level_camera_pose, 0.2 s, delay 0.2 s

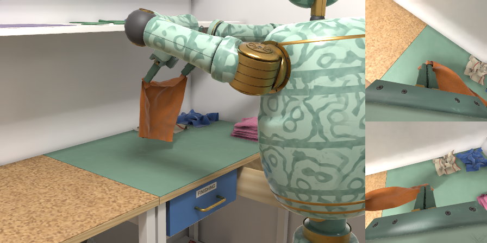R 12 211 1597, -55 69 47, 65 0 76, 2. L -114 215 1450, -57 81 17, 28 0 96, 2. Base. Camera 1312, 0 24 97, 100 0 0
R503553649445569547565500576002 L472554613443581517528500596002 B500500500

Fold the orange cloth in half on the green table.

R496556655448573545565500576000 L465557618446580527544500590000
